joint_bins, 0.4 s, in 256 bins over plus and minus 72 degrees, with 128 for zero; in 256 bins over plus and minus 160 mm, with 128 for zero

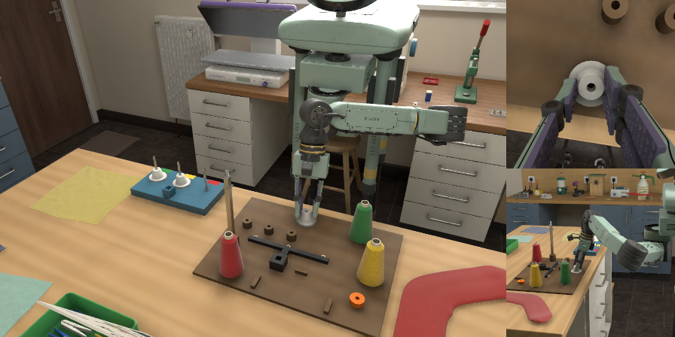R joints -79 101 66 135 81 92 -67, 602 58 939, 30 5 -95, 15 -99 0, 27. Torso joints 603. Base. Camera 1388 294 1576, -76 -37 -53, -42 91 -3

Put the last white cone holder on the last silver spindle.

132 132 122 124 121 131 128 0 128 128 128 128
